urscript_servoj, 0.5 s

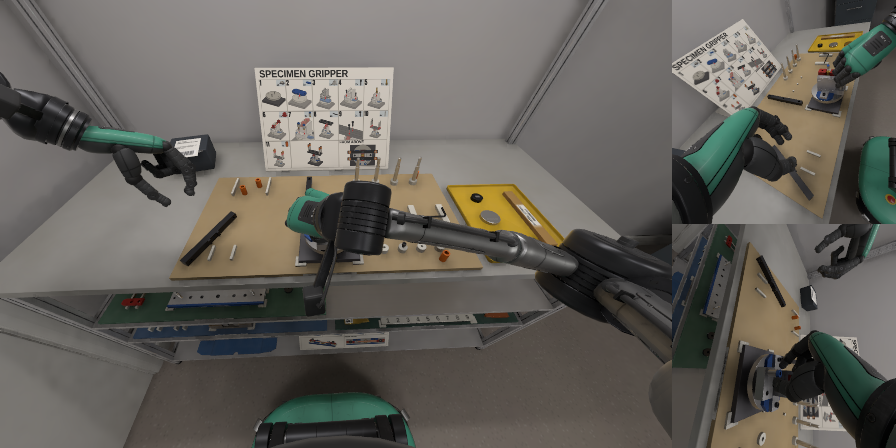R joints 66 33 -70 131 29 -84 16, 431 11 112, 44 -23 -87, 50 87 2, 7, tips 15 31 124, 15 63 126, 6 43 74, -10 40 66, -21 39 59. L joints 59 69 -36 98 109 -80 -16, 480 273 182, -25 -24 -94, -70 71 0, 26, tips 15 -26 124, 24 -67 126, 6 -68 125, -10 -40 66, -21 -39 59. Torso joints 226. Base. Head -3 40. Camera 147 -4 455, 67 -4 -75, -5 -100 1
servoj([1.1539, 0.5737, -1.2141, 2.2907, 0.5072, -1.4648, 0.2725]) # right
rq_move(237) # right
set_thumb([0.015, 0.031, 0.124]) # right
set_index([0.015, 0.063, 0.126]) # right
set_middle([0.006, 0.043, 0.074]) # right
set_ring([-0.010, 0.040, 0.066]) # right
set_little([-0.021, 0.039, 0.059]) # right
servoj([1.0231, 1.2023, -0.6203, 1.7080, 1.9068, -1.3922, -0.2761]) # left
rq_move(185) # left
set_thumb([0.015, -0.026, 0.124]) # left
set_index([0.024, -0.067, 0.126]) # left
set_middle([0.006, -0.068, 0.125]) # left
set_ring([-0.010, -0.040, 0.066]) # left
set_little([-0.021, -0.039, 0.059]) # left
set_torso([0.226])
set_base([0.000, 0.000, 0.0000])
set_head([-0.0517, 0.6956])

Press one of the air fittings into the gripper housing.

servoj([1.1542, 0.6036, -1.1103, 2.2458, 0.7394, -1.3976, 0.1876]) # right
rq_move(255) # right
set_thumb([0.015, 0.040, 0.125]) # right
set_index([0.017, 0.051, 0.126]) # right
set_ring([-0.010, 0.040, 0.065]) # right
set_little([-0.021, 0.039, 0.060]) # right
rq_move(186) # left
